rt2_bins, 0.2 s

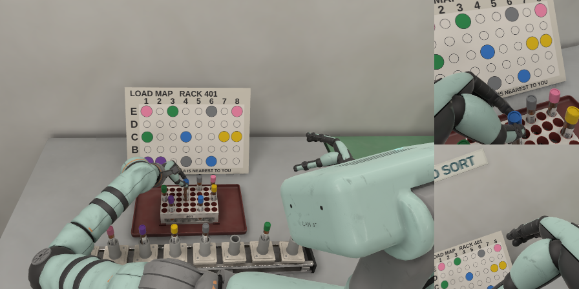R 412 46 392, 30 88 -37, 95 -26 16, 81, tips 13 -10 103, 18 89 104, 3 90 105. L 529 341 128, 20 -60 -78, -95 -31 0, 5, tips 13 -26 104, 13 -50 106, 5 -38 53. Camera -219 154 883, 78 10 -62, 17 -98 5

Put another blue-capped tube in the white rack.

0 128 128 128 128 128 128 0 128 128 128 128 128 128 128 128 128 128 128 118 128 128 128 255 128 128 128 128 128 128 128 128 128
